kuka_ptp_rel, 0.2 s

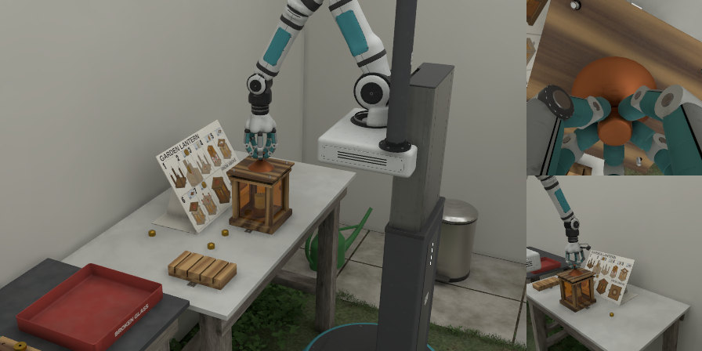R joints -5 20 132 0 28 -146, 441 35 254, 0 0 -100, -88 47 0, 21, tips 0 -19 145, 19 -6 144, 11 16 145, -11 14 145, -17 -6 145. Torso joints 839. Base. Camera -481 1839 1073, 41 -82 -41, -89 -45 -1

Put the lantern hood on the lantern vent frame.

PTP_REL {A1 0.02, A2 0.14, A3 -0.14, A4 -0.01, A5 0.02, A6 0.25}
GRIP(6.2)
SET_thumb({thumb_x 0.0, thumb_y -9.2, thumb_z 5.7})
SET_index({index_x 10.4, index_y -4.2, index_z 7.3})
SET_middle({middle_x 7.5, middle_y 11.0, middle_z 10.3})
SET_ring({ring_x -7.5, ring_y 9.6, ring_z 8.5})
SET_little({little_x -11.1, little_y -3.9, little_z 8.5})
